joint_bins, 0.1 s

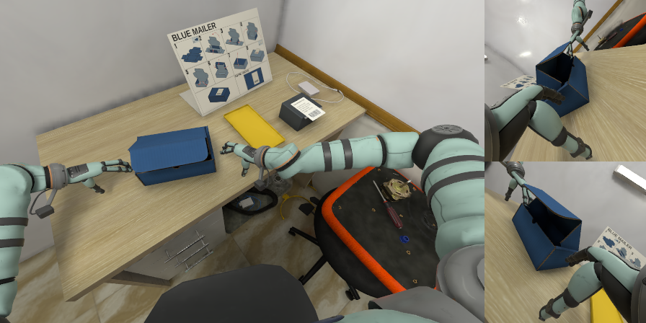R joints 63 58 -83 113 10 -34 94, 493 -76 55, 21 32 -92, 77 53 36, 81, tips 13 -10 103, 18 89 104, 3 90 105. L joints 21 35 6 90 109 -92 -34, 499 280 52, 14 -28 -95, -43 85 -31, 81, tips 13 11 103, 18 -89 104, 4 -90 105. Torso joints 221. Base. Head -12 47. Camera 149 -16 572, 55 -14 -82, -20 -98 3

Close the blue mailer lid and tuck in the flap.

129 125 127 126 131 126 127 255 128 128 128 128 128 128 128 128 128 127 127 127 129 126 129 128 255 128 128 128 128 128 128 128 128 128 128 128 128 128 128 128
